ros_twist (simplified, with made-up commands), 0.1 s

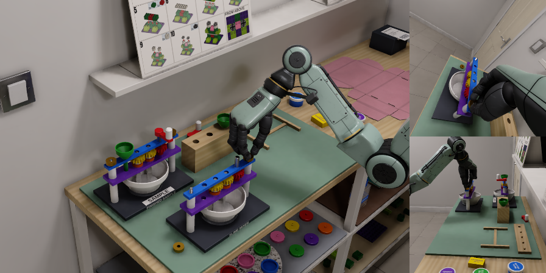R 549 90 176, 0 0 -100, 58 82 0, 5, tips 19 43 149, 31 69 150, 9 67 148, -13 48 80. Base. Camera 116 1134 1000, 39 -72 -57, -87 -49 3

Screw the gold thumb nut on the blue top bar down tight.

twist: {linear: {x: -0.001, y: 0.008, z: -0.008}, angular: {x: -0.01, y: 0.01, z: -1.61}}
gripper: {position: 0.006}
thumb: {thumb_x: 0.000, thumb_y: 0.000, thumb_z: 0.000}
index: {index_x: 0.000, index_y: 0.000, index_z: 0.000}
middle: {middle_x: -0.011, middle_y: 0.016, middle_z: 0.006}
ring: {ring_x: 0.000, ring_y: 0.000, ring_z: 0.000}
cmd_vel: {linear: {x: 0.000, y: 0.000}, angular: {z: 0.00}}
